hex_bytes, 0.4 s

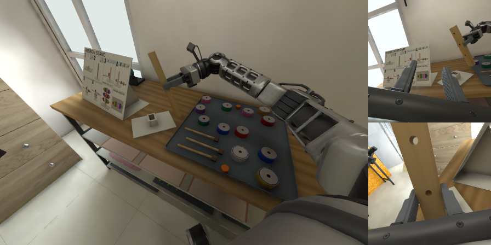R -69 206 456, -93 29 -22, -19 13 97, 39. L -358 173 127, 29 -14 95, 87 45 -20, 46. Base. Head -23 42. Camera 415, 0 67 74, 100 0 0

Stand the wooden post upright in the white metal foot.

93E86AAA399EAA8681BC080080080080080080095A800800800800800
